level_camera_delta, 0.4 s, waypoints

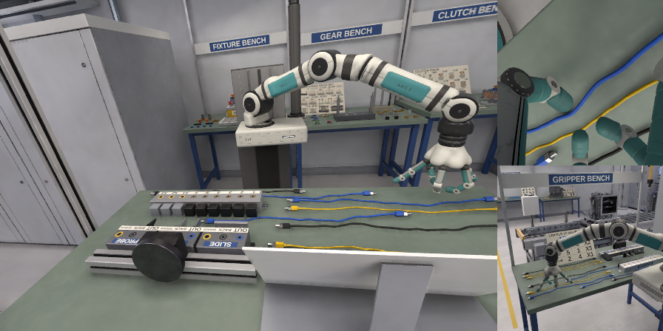R 558 420 619, 0 100 0, -17 0 -98, 33, tips 0 -25 132, 112 -37 130, 14 20 132, -14 20 132, -110 -36 132. Base. Camera 473, -4 41 91, 99 11 0

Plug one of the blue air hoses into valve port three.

R364485554501499500501t500501500i501500499m500499501r500501500l497499497 B500500500
